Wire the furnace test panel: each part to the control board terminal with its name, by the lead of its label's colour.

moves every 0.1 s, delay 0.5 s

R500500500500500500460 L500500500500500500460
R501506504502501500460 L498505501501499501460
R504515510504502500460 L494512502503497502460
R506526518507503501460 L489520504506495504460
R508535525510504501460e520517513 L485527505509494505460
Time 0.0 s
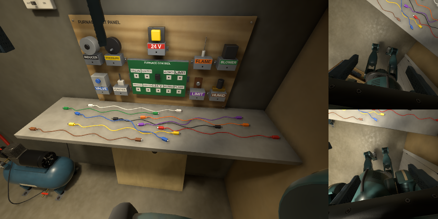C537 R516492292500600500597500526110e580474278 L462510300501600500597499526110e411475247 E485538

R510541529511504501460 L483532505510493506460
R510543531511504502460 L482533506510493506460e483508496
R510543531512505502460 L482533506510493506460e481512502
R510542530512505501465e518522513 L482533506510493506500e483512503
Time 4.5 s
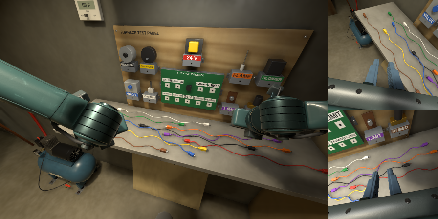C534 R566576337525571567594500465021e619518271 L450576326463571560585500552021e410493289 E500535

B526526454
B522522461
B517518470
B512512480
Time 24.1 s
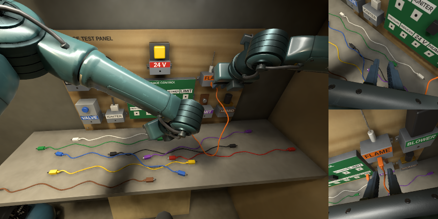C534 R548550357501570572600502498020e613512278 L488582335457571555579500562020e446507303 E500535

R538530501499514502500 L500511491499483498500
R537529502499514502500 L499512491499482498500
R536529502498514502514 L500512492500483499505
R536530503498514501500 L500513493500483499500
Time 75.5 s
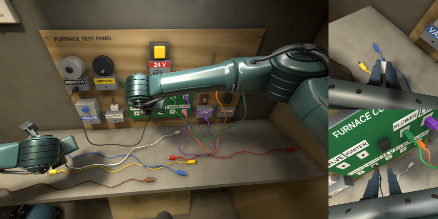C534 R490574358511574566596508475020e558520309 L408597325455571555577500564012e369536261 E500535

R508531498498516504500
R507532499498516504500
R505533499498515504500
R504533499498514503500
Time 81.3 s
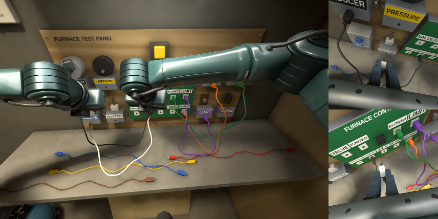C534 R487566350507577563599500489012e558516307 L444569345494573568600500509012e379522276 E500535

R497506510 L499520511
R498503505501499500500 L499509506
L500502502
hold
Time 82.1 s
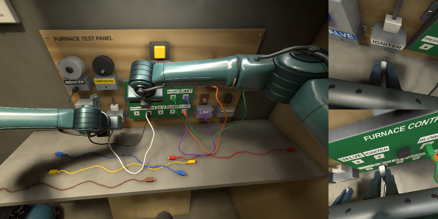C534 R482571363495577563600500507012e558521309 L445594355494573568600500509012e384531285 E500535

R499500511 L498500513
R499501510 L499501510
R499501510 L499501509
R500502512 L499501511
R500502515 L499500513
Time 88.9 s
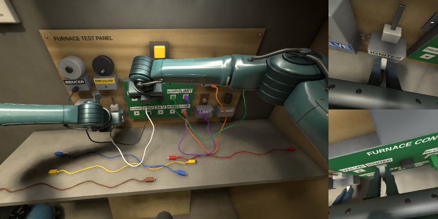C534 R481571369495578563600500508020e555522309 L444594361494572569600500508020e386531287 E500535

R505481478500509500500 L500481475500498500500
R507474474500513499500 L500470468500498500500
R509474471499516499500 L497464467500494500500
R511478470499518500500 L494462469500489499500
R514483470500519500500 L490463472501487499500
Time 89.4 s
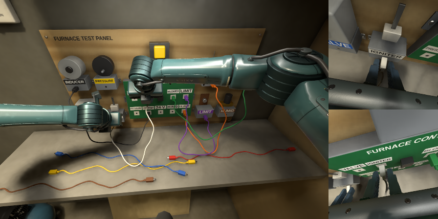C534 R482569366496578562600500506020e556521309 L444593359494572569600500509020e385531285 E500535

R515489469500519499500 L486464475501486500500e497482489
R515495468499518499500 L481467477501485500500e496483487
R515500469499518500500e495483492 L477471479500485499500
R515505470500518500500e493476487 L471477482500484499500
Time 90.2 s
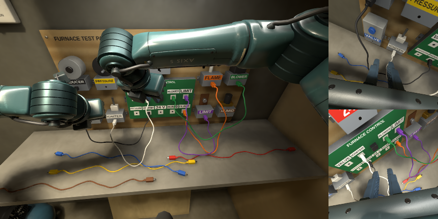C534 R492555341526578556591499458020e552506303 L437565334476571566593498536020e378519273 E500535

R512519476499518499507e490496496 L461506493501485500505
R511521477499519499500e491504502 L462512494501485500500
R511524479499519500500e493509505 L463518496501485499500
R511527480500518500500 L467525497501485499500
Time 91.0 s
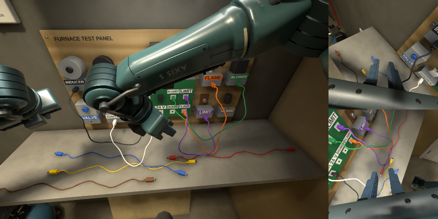C534 R504568318553578533554499416027e544498297 L405562325450570551568495574020e368528256 E500535

R505538487500518500500 L491548500501491499500
R504537490500516499500 L494547500500495499500
R502534494499513500500 L497543500e504505512
R501528496499509500500 L499534500500500500500
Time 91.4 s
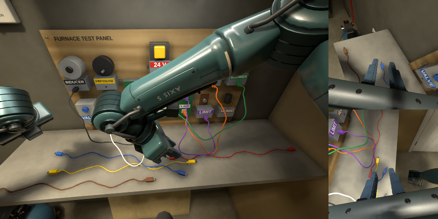C534 R508581310561578518529499404027e542505301 L393576324441570540550493587025e367533256 E500535

R501521498500506500500 L500525500
R500511499 L500515500
hold
R500501500
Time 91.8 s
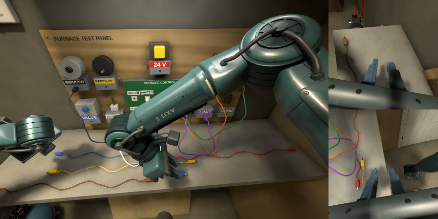C534 R510597305564577502504499400027e539515305 L389597324437570533539492592025e369537261 E500535

hold
hold
hold
R500499500 L500499499
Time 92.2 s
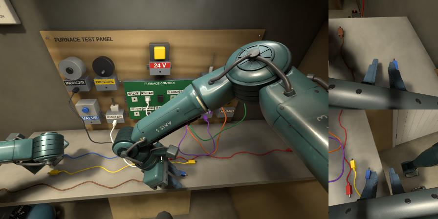C534 R510605304564577497496499400027e538520306 L389607324437570533539492592025e370539263 E500535

L501498499
L501497498
R500500501 L501497499
hold
L500500500
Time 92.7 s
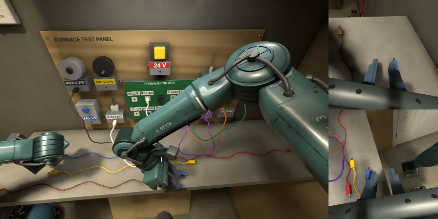C534 R510605304564577497496499400027e538520306 L389607324437570533539492592025e370539263 E500535

hold
hold
R502505506500498500500 L500505506500499500500
R504512514501495501500 L499511515501498500500
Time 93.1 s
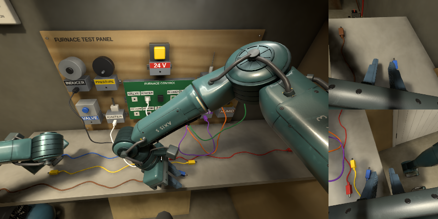C534 R510605305564577497496499400027e538520306 L390606324437570533539492592025e370538263 E500535

R506515522501495501500 L499513524
R508513527501496500500e509515505 L499512528500499500500
R507512522501497500500e510516505 L500512522e510501520
R503512512 L501513512
R501512504 L500513504
R500513500 L500514501
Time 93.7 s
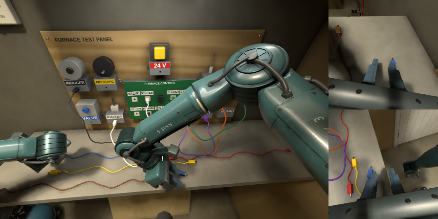C534 R512608309563578500501500400027e538522307 L389609328436570532537491592025e372539268 E500535

R500509500 L500509500
hold
hold
R499501500500500500473 L500504500500500499475
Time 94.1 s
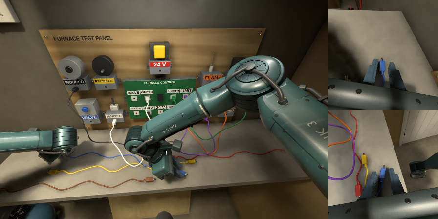C534 R514613316563577503504500400027e540527309 L389613336436570532536491593025e376539275 E500535

hold
hold
R500501501
hold
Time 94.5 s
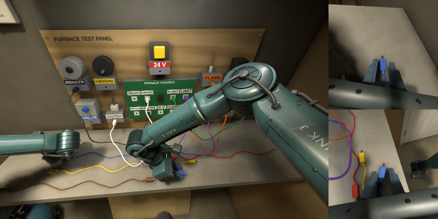C534 R514616317563577503504501400027e540529309 L389616337436570532537491593025e376540276 E500535

hold
hold
R500490501 L500496502500502499500
R500477502 L500488502500505499500
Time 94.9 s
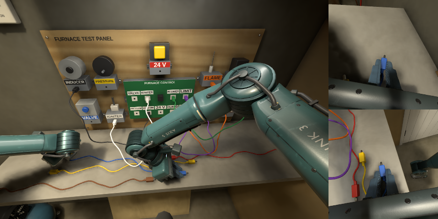C534 R514616317563577503504501400012e539529309 L389616336436570532536491593012e376540276 E500535

R500462502 L500477500500508500500
R499452502 L501470499499512501500
R497448506 L502468500499515501500
R495449509500499500500 L504468500499517501500
R492451512500496500500 L507468499499517501500
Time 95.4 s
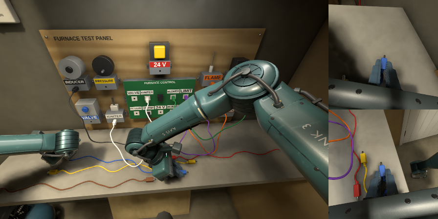C534 R514611317563578503504501400012e541526308 L389614336437570534539491592012e375539273 E500535

R490456515500493499500 L510470499499517501500
R489466516500488499500e493479489 L511477500499515501500
R489475515500483500500e491476486 L511483501500512501500
R489481514501481500500e493481488 L511488500500510501500
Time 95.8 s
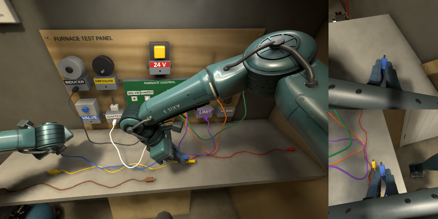C534 R512590319563578503505500400012e545513305 L390600336445570546558493581012e369536262 E500535

R488483513501481500500e497488492 L512490500499509500500
R487485513500482500500 L513492502499509500500
R487487513500482500500 L512494502500508501500
R486489514501481500500 L513495501500508500500
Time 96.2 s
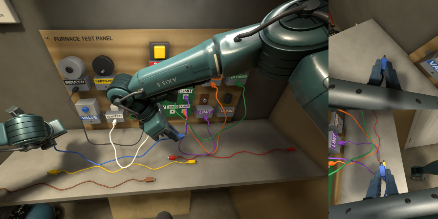C534 R508574325561578514522500402012e543504301 L395589336456570557575494566012e367536253 E500535

R485490513501481501500 L514496502500508500500
R484491513500482501500 L513498503499508500500
R483492514500482500500 L513500503499508501500
R482493514501482500500 L513501504500508501500
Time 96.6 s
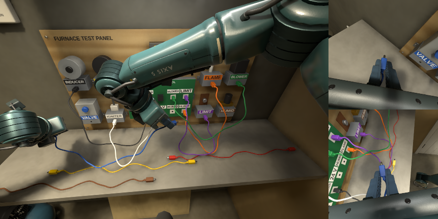C534 R502567331555578530548500412012e542500298 L400585336463570562583496555012e366536252 E500535

R482493513501482500500 L513502504500507500500e502495505
R482494514500482500500 L513502504500507500500
R481496515500481501500e504505505 L513503505500508500500
R480498514501481501500 L512505505499508500500
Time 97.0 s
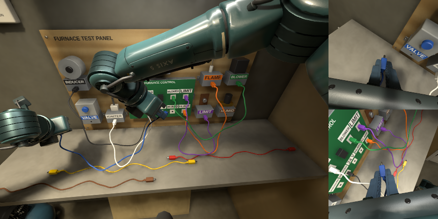C534 R495563337544578544571500430012e542499297 L406584337470570565590497544012e366535253 E500535

R480499514501482500500 L511506506499507500500
R479501515500482500500 L510507507500507500500
R478504516500482501500 L509508508500507501500
R479507517500482501500 L508509509499507501500
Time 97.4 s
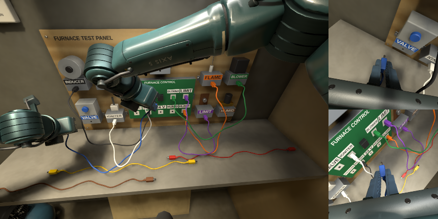C534 R487560343530578555588500452012e543499298 L412585339478570568594497534012e367534255 E500535

R480510518501482500500 L507510511499508500500
R481515518501483500500 L505511513500508500500
R484519518500485500500 L503511514500507500500
R490518517500490500500 L502508514500506501500e501505505
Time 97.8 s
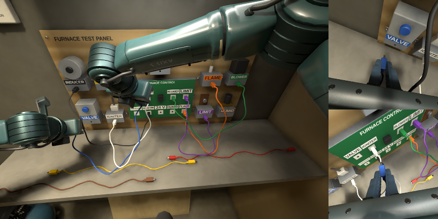C534 R478561349514578561598500478012e543503300 L416588343485570570597498523012e368534258 E500535

R495515514 L500506511500504501500e501506504
R498508508500499501500 L499503506500502500500
R499502502 L500501502
R501500500500500500500
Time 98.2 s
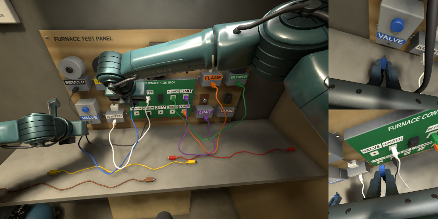C534 R469567358498578563600500503012e542509303 L419593348492570571599499512012e369534261 E500535

hold
R500500500
L500499501
R499498505501500500500 L500497506500499501500
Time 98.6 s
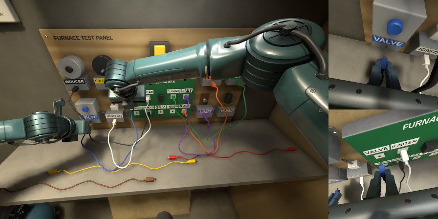C534 R468571362495578563600501507012e542512304 L419594351495571571600499508012e370535262 E500535

R499497510502500499500 L499496511
R499499511 L499498512501499501500
R499501510 L499500510
R500501510 L499501510
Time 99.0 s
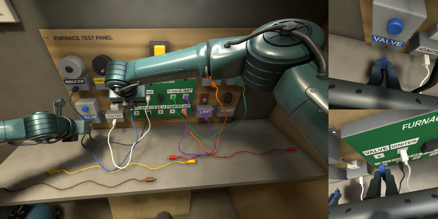C534 R468571362495578563600501507012e542512304 L419594351495571571600499508012e370535262 E500535

R500502512 L499501511
R500502515 L499500512
R500502517 L498500514
R500502516 L498500514
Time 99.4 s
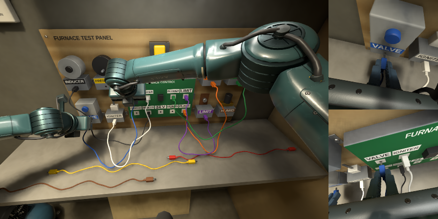C534 R468570366496577564600499507012e540514305 L418593356493570571600500510012e371534266 E500535

hold
hold
hold
R501502510 L499500506
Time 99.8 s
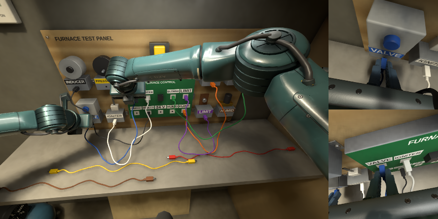C534 R467570369496578563600499507012e538516306 L418593360493571570600500510012e372534270 E500535

R501502505 L499500503
R501502501 L500500500
R501502498 L500500498
R501502498
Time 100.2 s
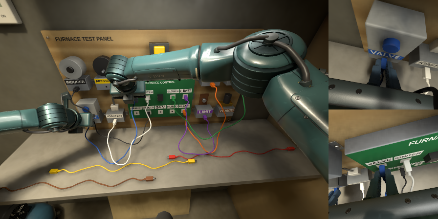C534 R467570369496578562600499508012e538516306 L418593360493571570600500510012e373533270 E500535

hold
hold
R500500499500500500500 B500500500
L500500498
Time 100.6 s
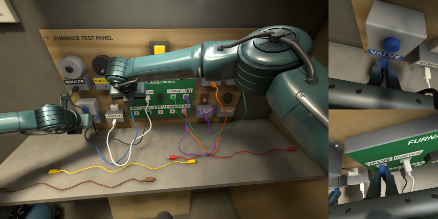C534 R467570367495576564600500508012e539514305 L418593359493570571600500510012e372534267 E500535

hold
hold
R500500500500500500510 L500500498499500500510
R500500500500500500508 L500500498499500500508
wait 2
R501498496500501500500 L500499498500499500500
R503494486499503500500 L499496492500497500500
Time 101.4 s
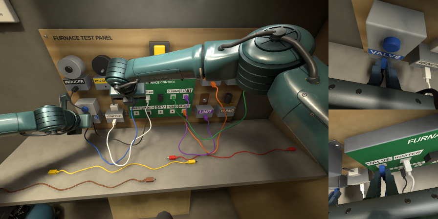C534 R467570367495576565600500508012e539514305 L418593359493570571600500509012e372534267 E500535

R505487475500507500500 L497491484500494500500
R509479466500512499500 L494486477500489500500
R513476462500516499500 L491484474500485500500
R517477463501518499500 L490484473500483500500
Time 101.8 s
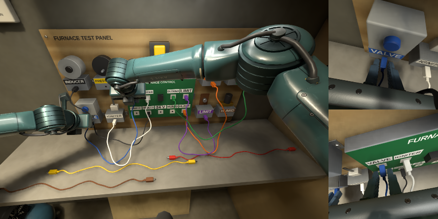C534 R467570367495576565600500507020e540514305 L418593358493570571600500510020e372534267 E500535

R520481465501519499500 L490485474500483500500
R523485466500519499500 L491486475500483500500
R526489468500519499500 L490489476500483500500
R529494471500519499500 L490491476500483500500
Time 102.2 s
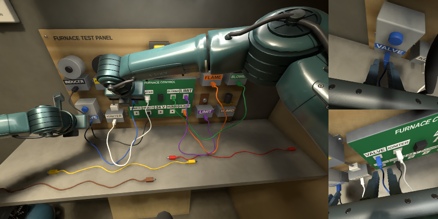C534 R471563355504576565600499494020e540505301 L416589350484570569598500522020e370534263 E500535

R530499474500519499500 L491493476500482500500
R531504476500519499500 L491495477500482500500e503494505
R532509479500519499500 L492497477500483500500e503494505
R532514481500519499500 L492499477499483500500
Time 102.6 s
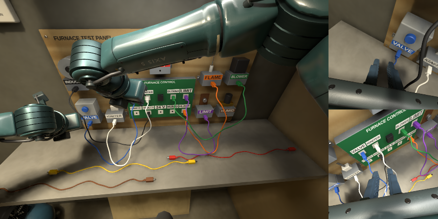C534 R480556340523575562594499467020e541497296 L412583339467570563589500546020e369533261 E500535

R530518483500519499500e505500501 L493502477499483500500
R529522485500518499500e501498498 L493505477500483500500
R528526487500518499500e498497497 L493508478500483500500
R526528489500519499500e497503502 L494511479500483500500
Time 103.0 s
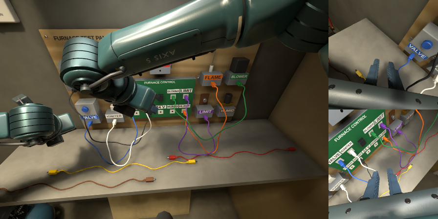C534 R493556328540574554581499442020e544494295 L408580328452570553573499568020e370531262 E500535

R523531491500519499500e498511508 L495515481499483500500
R521535493500519499500e498517511 L495519483499483500500
R519538494500518499500 L496522485500483500500
R517540494500518499500 L497525487500483500500
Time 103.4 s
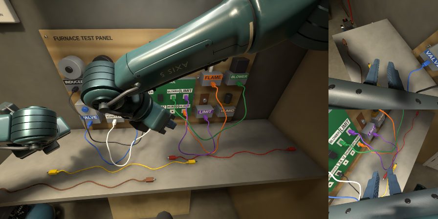C534 R506564321555573542562499421020e545494294 L405581318440571538554500584020e371531264 E500535

R514543495500518500500e499532518 L497527490500483500500
R510544497500516500500 L498528494500485500500
R506540498500513499500 L499526496500488500500
R502531498500508499500 L499521498500492500500
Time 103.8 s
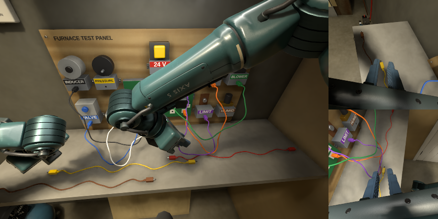C534 R516578318565571525537499407020e544500299 L402588310433571521530500595020e373534269 E500535

R501520499500504500500 L499513499500496500500
R501509500501502501500 L500506499
hold
hold
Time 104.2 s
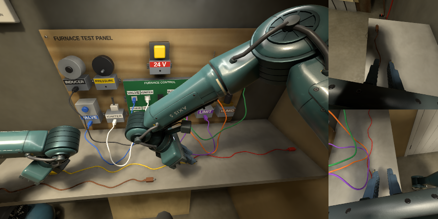C534 R522597316570571508512499401020e542514305 L401600306429571504506500600020e376538274 E500535

hold
R501506508499498500500 L498506508
R503512517500496500500 L495512516500501499500
R505513525500496500500e507517506 L493514522
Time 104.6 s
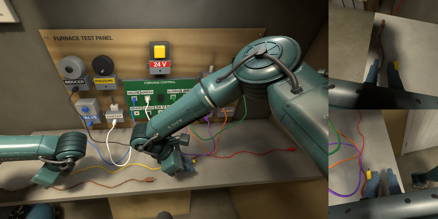C534 R523605316571570504506500400020e541518307 L401605305429571500500500600020e376540276 E500535

R506511526e511518506 L492512524500501500500
R506510519500499500500e506514504 L494511518e505500507
R504509510 L497512509
R502509503 L499512503
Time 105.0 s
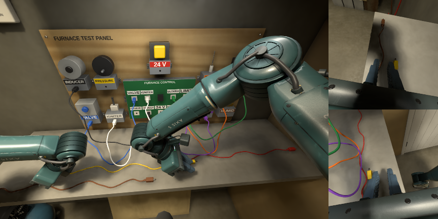C534 R523606319571571505508499400020e541520307 L401607308429571500501500600020e377541277 E500535

R501508501 L500512500
R501505500 L500508499
R500502499
hold
